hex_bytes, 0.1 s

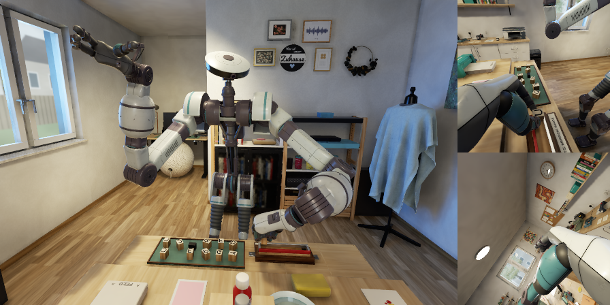R -353 -164 724, 47 -16 -87, -88 -12 -46, 119, tips 21 -14 152, 30 130 154, 6 130 155. L 131 478 734, 2 87 49, 100 -2 0, 5, tips 21 -41 153, 24 -77 155, 9 -56 79. Base. Camera 546, 0 22 97, 100 -1 0

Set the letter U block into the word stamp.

8008008008008008000008008008008008008008008008007E27FC82B800800800FFF8167FA7FC800800800800800800800800800
